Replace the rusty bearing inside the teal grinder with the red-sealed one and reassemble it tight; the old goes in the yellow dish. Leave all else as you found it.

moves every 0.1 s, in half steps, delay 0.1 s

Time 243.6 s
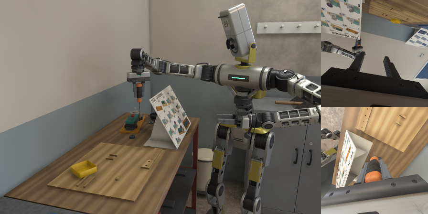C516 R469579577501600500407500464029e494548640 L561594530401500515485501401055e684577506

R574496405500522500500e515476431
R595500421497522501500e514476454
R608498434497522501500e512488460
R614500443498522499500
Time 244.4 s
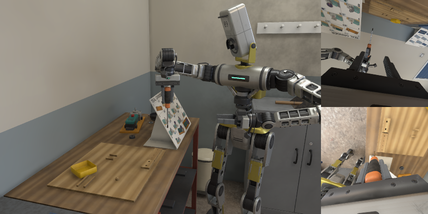C516 R512578542500600499400500499029e503542610 L561594530401500515485500401055e684577506

R615516456498522499500
R615534468500520500500
R616542476500514500500
R616542480
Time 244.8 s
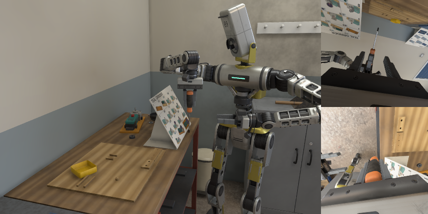C516 R534582534500600499401500513029e508542600 L561594530401500515485500401055e684577506

R607532482
R596520484
R575508487
R552502491
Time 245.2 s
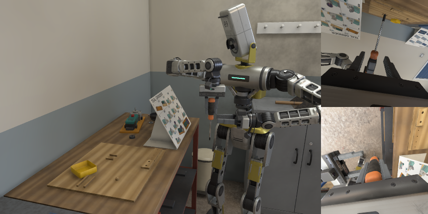C516 R557589530500600499401500515029e516544590 L561594530401500515485500401055e684577506

R525498495
hold
R500500500
hold
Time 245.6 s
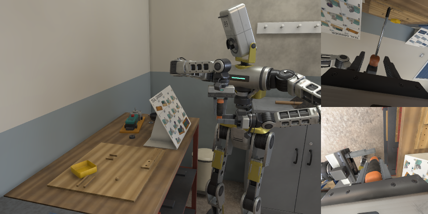C516 R564589529500600499401500515029e520543586 L561594530401500515485500401055e684577506

L500500500500500500460
L500500500500500500460
L500500500500500500460
L500500500500500500474
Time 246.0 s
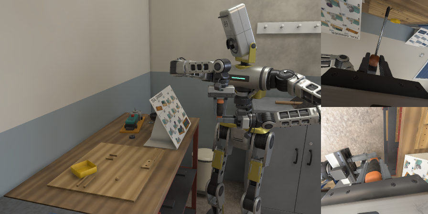C516 R564589529500600499401500515029e520543586 L561594529401500515485500401026e684577506

hold
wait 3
R500500500500500500526
hold
R500500500
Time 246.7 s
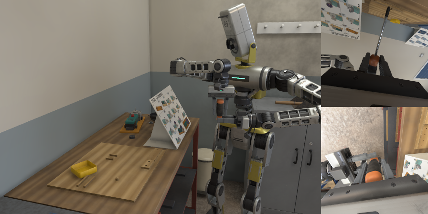C516 R564589529500600499401500515053e520543586 L561594530401500515485500401026e684577506

hold
R500486500
R500462500
R500434500
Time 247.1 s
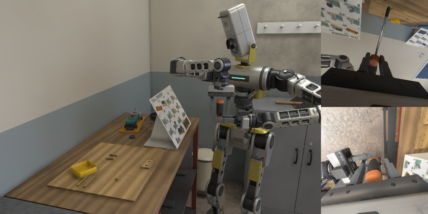C516 R564586529500600499401500515055e520542586 L561594530401500515485500401026e684577506

R500410500
R491414513e508442517
R477444535e485448538
R456474560e457472558
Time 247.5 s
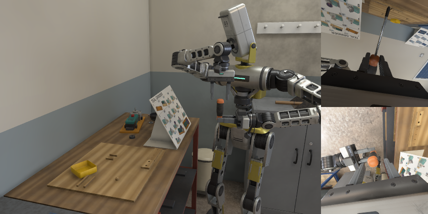C516 R562569532500600499401500515055e521531590 L562594529401499515485500401026e684577506

R438490584 L499500502
R422498593e429502594
R412498590500498500500e438492605
R406500582
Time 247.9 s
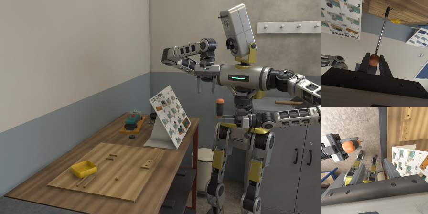C516 R546568551500600498401500515055e507530610 L561594530401500515485500401026e684577506

R400502576503498499500
R397504573
R397506573
R398508574502498501500
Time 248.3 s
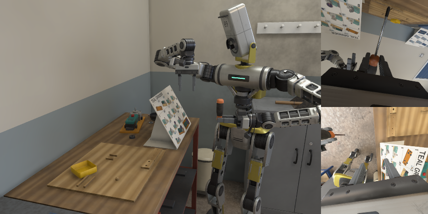C516 R524569567501600499401501514055e498535631 L561594530401500515485500401026e684577506

R398510574
R398508574e494526589
R398508574e500526584
R398506574500498500500e505522573
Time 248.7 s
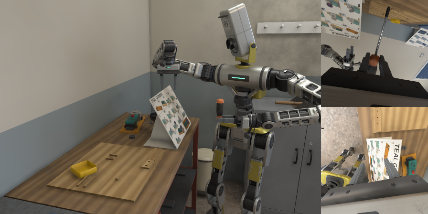C516 R502571583500600499401501513055e496542650 L561594530401500515485500401026e684577506

R398508574
R398508574
R400510576502498501500
R403518575
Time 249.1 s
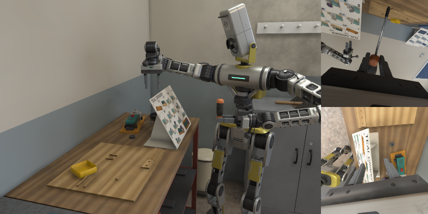C516 R480572599501600499401501511055e498547663 L561594530401500515485500401026e684577506

R409532577
R423550581
R438562586501498503500
R455566595
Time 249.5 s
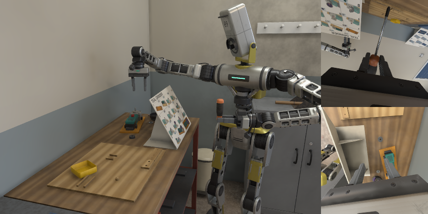C516 R465580614501600499401501511055e500551670 L561594530401500515485500401026e684577506

R469562602
R480558607500498500500
R484558609
R484558609
